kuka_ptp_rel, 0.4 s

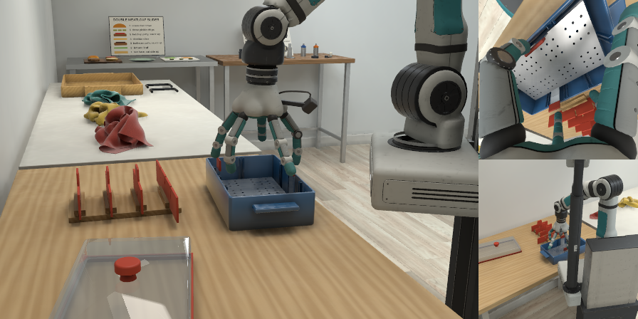R joints -27 -5 133 -3 50 6, 384 154 981, 5 -2 -100, 92 40 4, 142, tips 0 -77 147, 111 -36 131, 42 57 147, -53 72 147, -113 -37 129. Torso joints 632. Base. Camera 196 1197 1262, 20 -94 -26, -98 -21 0

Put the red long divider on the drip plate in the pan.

PTP_REL {A1 0.65, A2 0.09, A3 -2.78, A4 0.10, A5 2.59, A6 -1.33}
GRIP(135.9)
SET_thumb({thumb_x 0.0, thumb_y -3.8, thumb_z -1.0})
SET_middle({middle_x -8.7, middle_y -11.4, middle_z -0.1})
